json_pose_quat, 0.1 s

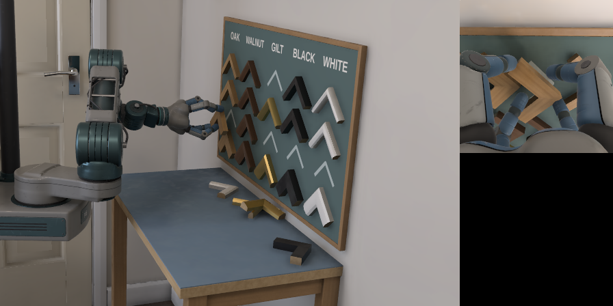R 528 387 194, 95 29 -6, 25 -66 71, 84, tips 0 -51 157, 32 0 154, 0 53 157, -32 0 154. Base. Camera 406 -1628 641, 9 96 -27, 100 -7 5
{"arm": {"position": [0.528, 0.387, 0.194], "rotation": [0.165, 0.624, 0.378, 0.664], "gripper": 0.084, "thumb": [0.000, -0.051, 0.157], "index": [0.032, 0.000, 0.154], "middle": [0.000, 0.053, 0.157], "ring": [-0.032, 0.000, 0.154]}, "base": [0.000, 0.000, 0.000]}

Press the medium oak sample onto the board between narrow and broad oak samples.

{"arm": {"position": [0.537, 0.388, 0.200], "rotation": [0.174, 0.602, 0.363, 0.689], "gripper": 0.069, "thumb": [0.000, -0.038, 0.154], "middle": [0.000, 0.034, 0.154]}}
